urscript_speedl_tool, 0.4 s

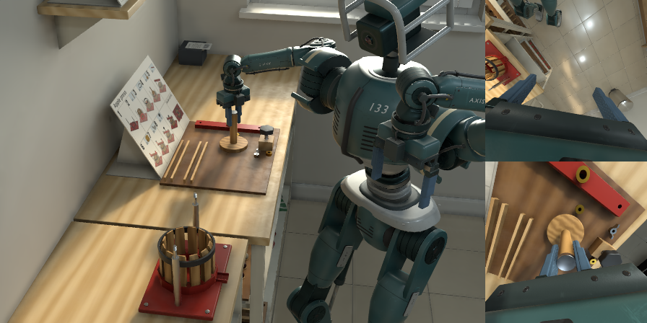R -20 1044 1981, 2 100 2, 81 -2 58, 27. L 310 679 1023, 0 100 0, 59 0 -81, 110. Base. Camera 1158, 1 52 85, 100 -1 0

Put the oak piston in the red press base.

speedl(in_tool([-0.059, -0.078, -0.119, 0.00, 0.00, 0.00]), a=5) # right
rq_move(255) # right
speedl(in_tool([0.000, 0.000, 0.000, 0.00, 0.00, 0.00]), a=5) # left
rq_move(0) # left
set_base([0.000, 0.000, 0.000])
